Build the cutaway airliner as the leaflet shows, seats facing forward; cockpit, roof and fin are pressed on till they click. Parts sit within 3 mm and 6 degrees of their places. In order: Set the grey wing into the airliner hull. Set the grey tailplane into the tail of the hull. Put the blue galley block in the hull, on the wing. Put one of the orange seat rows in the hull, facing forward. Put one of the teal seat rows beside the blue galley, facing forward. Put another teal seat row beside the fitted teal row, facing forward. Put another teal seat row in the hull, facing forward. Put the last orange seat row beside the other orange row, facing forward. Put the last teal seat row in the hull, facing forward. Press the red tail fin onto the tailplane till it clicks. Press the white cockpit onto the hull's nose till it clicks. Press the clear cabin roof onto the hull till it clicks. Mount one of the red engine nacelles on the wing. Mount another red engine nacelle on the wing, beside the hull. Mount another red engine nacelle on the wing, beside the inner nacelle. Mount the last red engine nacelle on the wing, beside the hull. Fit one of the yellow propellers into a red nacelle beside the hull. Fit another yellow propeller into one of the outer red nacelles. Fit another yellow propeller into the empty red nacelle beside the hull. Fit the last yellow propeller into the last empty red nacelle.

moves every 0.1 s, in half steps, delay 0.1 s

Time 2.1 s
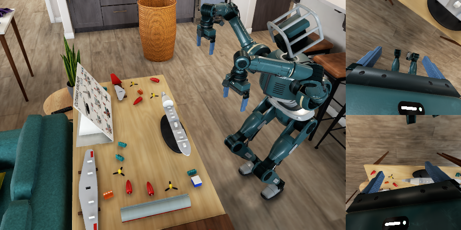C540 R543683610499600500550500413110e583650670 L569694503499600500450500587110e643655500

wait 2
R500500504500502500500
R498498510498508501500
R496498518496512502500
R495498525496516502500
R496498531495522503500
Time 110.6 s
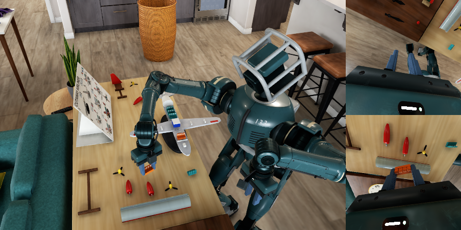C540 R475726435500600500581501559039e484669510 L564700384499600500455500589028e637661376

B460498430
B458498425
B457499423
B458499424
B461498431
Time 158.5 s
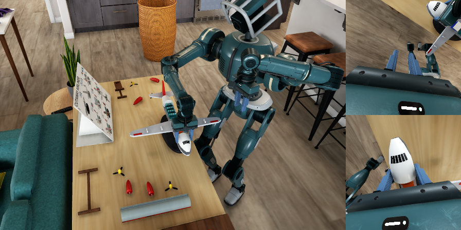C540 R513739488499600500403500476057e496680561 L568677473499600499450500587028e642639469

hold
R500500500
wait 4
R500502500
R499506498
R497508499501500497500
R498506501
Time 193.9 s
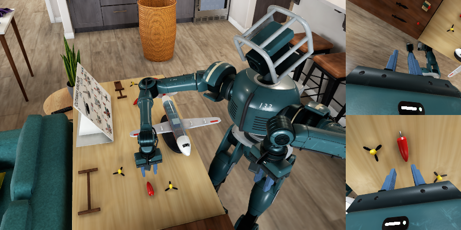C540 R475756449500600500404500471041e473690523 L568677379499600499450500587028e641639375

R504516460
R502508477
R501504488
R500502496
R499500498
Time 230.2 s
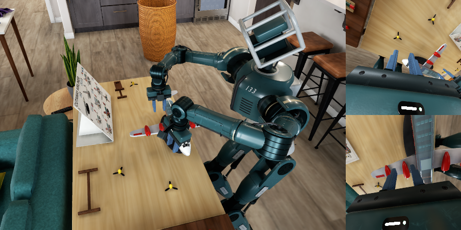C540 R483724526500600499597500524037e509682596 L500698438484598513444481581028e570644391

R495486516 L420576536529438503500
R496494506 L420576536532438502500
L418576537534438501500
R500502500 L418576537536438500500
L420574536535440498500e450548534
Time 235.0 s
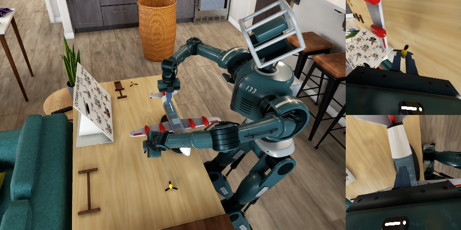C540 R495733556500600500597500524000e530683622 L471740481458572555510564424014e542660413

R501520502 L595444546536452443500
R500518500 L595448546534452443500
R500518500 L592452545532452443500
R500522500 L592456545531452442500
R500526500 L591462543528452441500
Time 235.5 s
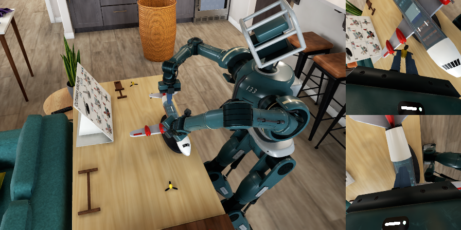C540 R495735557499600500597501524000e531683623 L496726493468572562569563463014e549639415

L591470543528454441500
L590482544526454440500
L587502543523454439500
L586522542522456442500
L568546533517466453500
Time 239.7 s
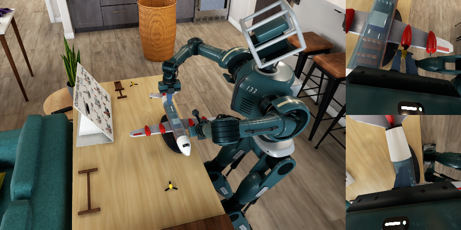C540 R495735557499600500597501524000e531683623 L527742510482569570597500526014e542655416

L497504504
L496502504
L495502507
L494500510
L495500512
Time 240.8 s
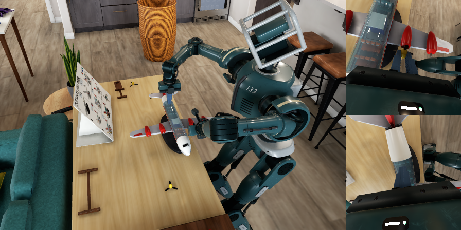C540 R495735557499600500597501524000e531683623 L527743512482569570597500526014e541655418

L492500524
L490500525
L491500527
L491502527
hold
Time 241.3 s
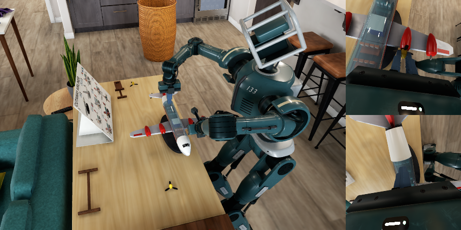C540 R495735557499600500597501524000e531683623 L527743513482570569596499526014e540655420

L491500522
hold
hold
L494502514
L495502507
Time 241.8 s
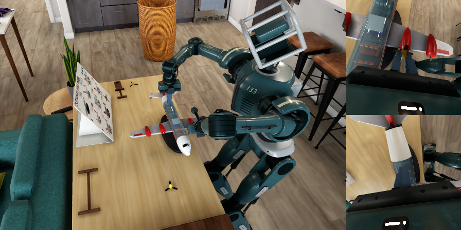C540 R495735557499600500597501524000e531683623 L527743514482570569596499526014e539654421

L496502502
L498500496
R500526500
L499502498
hold
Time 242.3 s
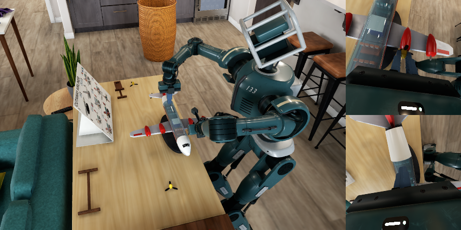C540 R495735557499600500597501524000e531684623 L527743513482569570597500526014e540656418

hold
hold
L496500500500500500511
hold
hold
L498502501
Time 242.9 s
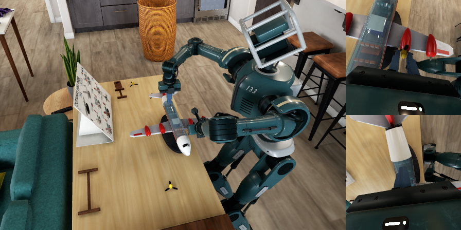C540 R495735557499600500597501524000e531683623 L527742513481569570597500526023e540656418

L502492490
L505472470
L502454461498504505500
L494442467496508513500
L483446466488518529500
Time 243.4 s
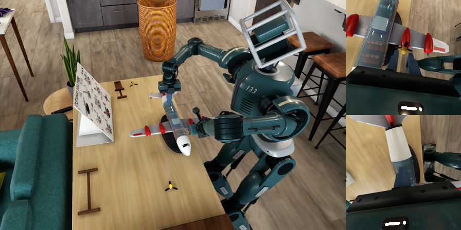C540 R495735557499600500597501524000e531683623 L527739509481569570597500526025e544650414

L470454450478530545500
L463466436471540557504
L461478432468542561500
L465492439471538553500
L470498450474530542500
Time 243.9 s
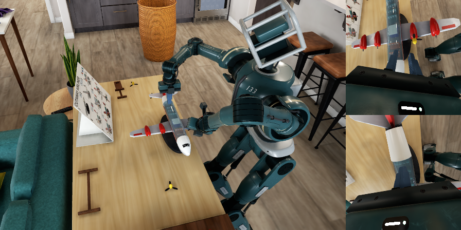C540 R495735557499600500597501524000e531683623 L521726495470572563590542495029e556632412

L476502461478524531500
L478504466479522529500
L478506466478520527500e512504483
L479508463478522527500e511516470
L478508462476524528500e512522462
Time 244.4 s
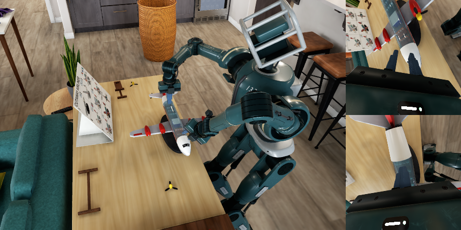C540 R495735557499600500597501524000e531684623 L516726484461573555569563465029e561629410

L477508460475524531500e511522465
L474512457472528532500e513526464
L470518446464534539500e515534459
L465524439456540542500e516540456
Re500498500 L464528433450542543500e514544457
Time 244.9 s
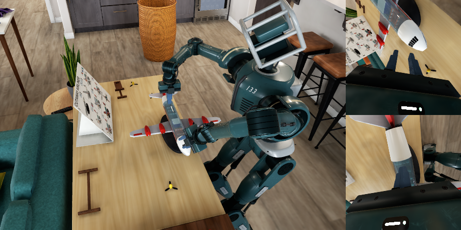C540 R495735557499600500597501524000e531684623 L510728472452574547538566436029e565636401

L463536431447544542500e512550458
L462544430445544541500e508554462
L462556430442544541500e501560470
L464570433442542536500e495568473
L469578444450536530500e497584472
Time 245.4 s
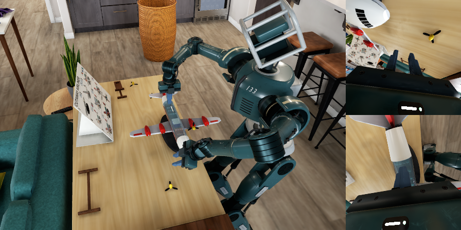C540 R495735557499600500597501524000e531683623 L501738454439572533487532406029e567649391

L477578460463526521500e499588476
L487568475479514511500e503576480
L493546490491506505500e504556489
L496530497496502502500e504540494
L497516499e503520496
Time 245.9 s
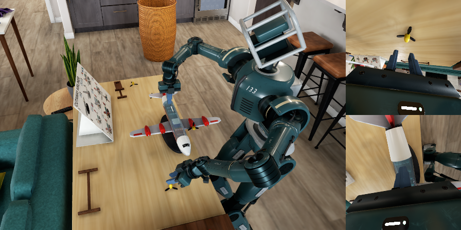C540 R495735557499600500597501524000e531683623 L497755444434571525466501406029e567668385

L497508499e504510496
Le502506499
hold
hold
hold
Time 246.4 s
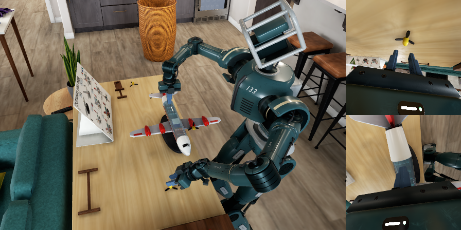C540 R495735557499600500597501524000e531683623 L497758444433570525465500406029e568671385

hold
L499512503e503512496
L499524503499498498500e503530496
Re499506498 L500536500e504544496
L498540501e505546497
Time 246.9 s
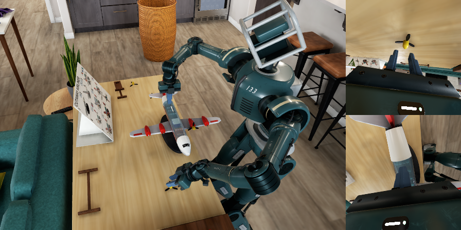C540 R495735557499600500597501524000e531682623 L497760444433571524466500406029e568674384

L497530499e509536495
L497518499
hold
hold
hold
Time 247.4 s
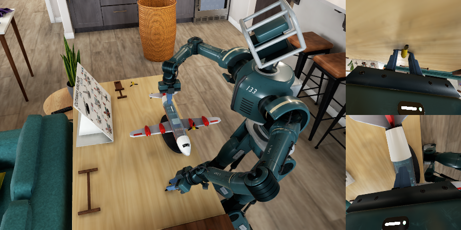C540 R495735557499600500597501524000e531683623 L497766444433571524466500406029e569681384

L498502501500500500478
hold
hold
hold
hold
hold
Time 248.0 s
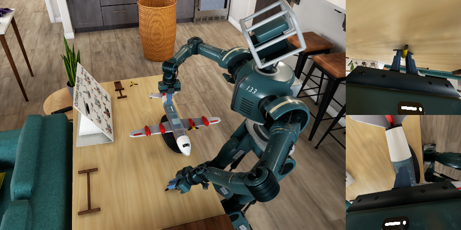C540 R495735557499600500597501524000e531683623 L497766444433571524466499406014e569682384

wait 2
L493492508509494495500
L488484517518488491500
L482478531531478482500
L479476542543470474500
L473472549551464468500
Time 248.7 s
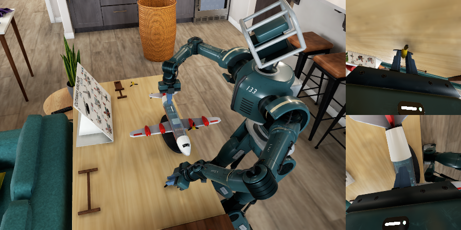C540 R495735557499600500597501524000e531683623 L495762448437572528478518404014e567680384

L473472552553460464500
L473472552553460462500
L473472552549460460500
L472470550548458458500e460464536
L473470552545458457500e468484530
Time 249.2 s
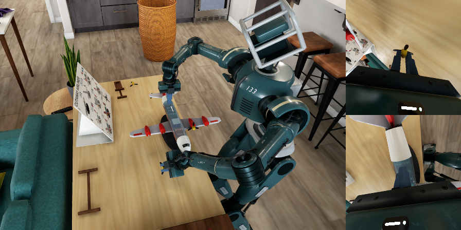C540 R495735557499600500597501524000e531683623 L488754462448574542523559423014e558673391

L473472552545458455500e481512516
L473472554543460451500e483524515
L474472551542458450500e480524519
L474470551539458449500e478520522
L474470551537458445500e473514527
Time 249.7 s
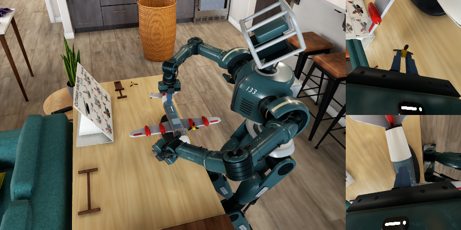C540 R495735557499600500597501524000e531683623 L481746475461574554571562466014e552674397

L473470552535460444500e469512536
L473470552532460443500e470508538
L474470551530460444500e471506539
L478474545526466449500e472504539
L480480537519472457500
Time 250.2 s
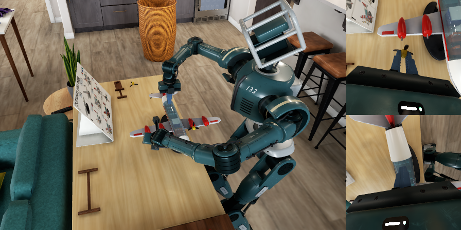C540 R495735557499600500597501524000e531683623 L475738488476572565597523511014e544677406

L484486526513480469500
L488492515507488483500
L493498508504494491500
L496500504502496495500
L496502502
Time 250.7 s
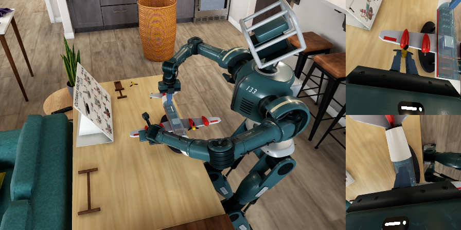C540 R495735557499600500597501524000e531683623 L472735493481570569597501525014e540678412

hold
hold
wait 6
L496504500501500497500
hold
hold
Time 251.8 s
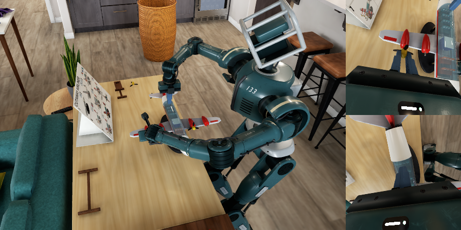C540 R495735557499600500597501524000e531683623 L472735492482570569597500526014e540678412

hold
L498514501
L496524502502500499500
L496534502
L496534502
L497530504
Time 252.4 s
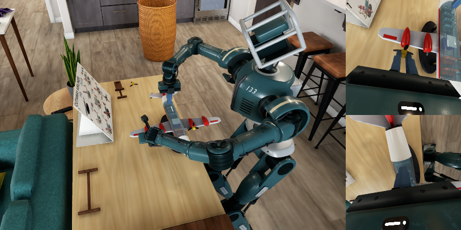C540 R495735557499600500597501524000e531683623 L472738493482570570597499526014e540681413

L497522504
L496514504
L496508504
L496504506
L496504506
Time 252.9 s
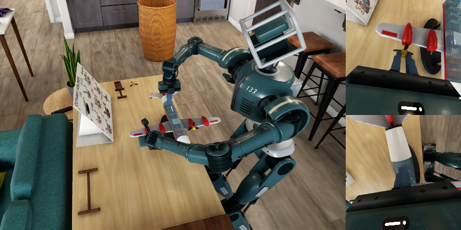C540 R495735557499600500597501524000e531683623 L472743493482570570597499526014e540684414

hold
L496502504
hold
L497502504
hold
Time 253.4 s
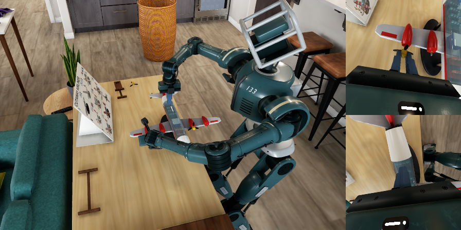C540 R495735557499600500597501524000e531683623 L472743495482570570597499526014e539684415

L497504504
L496504506
L496502509
L496502511
L496502513
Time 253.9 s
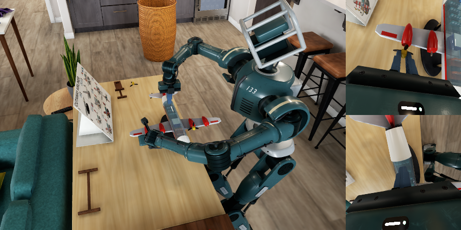C540 R495735557499600500597501524000e531683623 L471743495482570569597499526014e539684415

L495502516e493492513
L494502519e495496512
Le493498513
L497502520
hold
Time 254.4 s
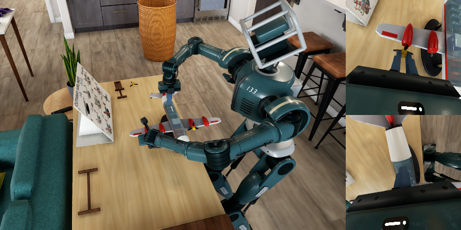C540 R495735557499600500597501524000e531683623 L471743495482570569597499526014e538683416

hold
L498502514
L499500507
L501502502
L503502496
